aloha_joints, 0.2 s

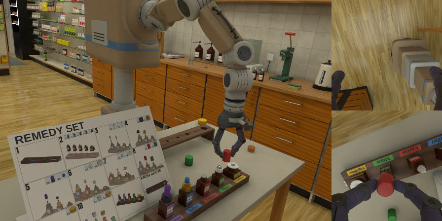R joints 52 113 -109 84 -36 18 -97, 21 -697 152, 0 0 -100, -97 25 0, 19, tips 0 -20 145, 0 16 146. L joints -26 147 34 114 -59 40 -114, 344 323 418, 0 0 -100, 0 -100 0, 126, tips 0 75 146, 0 -74 147. Torso joints 687. Base. Camera -589 -1203 547, 55 77 -33, 82 -56 6
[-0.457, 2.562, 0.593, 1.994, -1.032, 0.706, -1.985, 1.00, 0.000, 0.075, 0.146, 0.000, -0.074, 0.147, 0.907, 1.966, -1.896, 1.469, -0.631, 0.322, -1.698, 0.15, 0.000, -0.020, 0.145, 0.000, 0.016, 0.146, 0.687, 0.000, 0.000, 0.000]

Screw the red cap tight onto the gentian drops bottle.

[-0.457, 2.562, 0.595, 1.994, -1.031, 0.705, -1.983, 1.00, 0.000, 0.075, 0.146, 0.000, -0.074, 0.147, 0.908, 1.963, -1.897, 1.467, -0.631, 0.321, -1.696, 0.03, 0.000, -0.005, 0.139, 0.000, -0.007, 0.136, 0.687, -0.001, 0.006, -0.073]
